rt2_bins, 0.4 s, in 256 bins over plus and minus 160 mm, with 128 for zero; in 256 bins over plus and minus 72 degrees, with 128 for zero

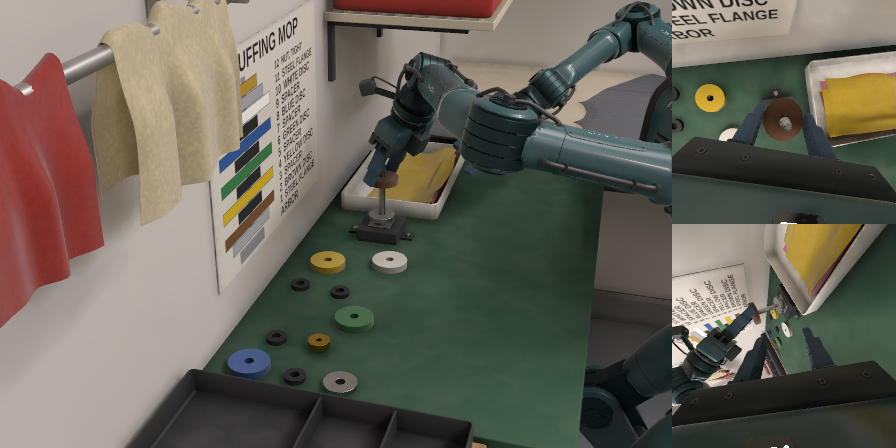R 448 -122 113, 59 66 -46, -31 -35 -89, 50. L 574 3 119, 40 -15 -90, -35 -94 0, 53. Base. Camera 229 1330 700, 28 -85 -44, -95 -30 -1

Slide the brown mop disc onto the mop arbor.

0 128 128 128 128 128 128 138 128 128 102 128 128 128 135 128 128 128
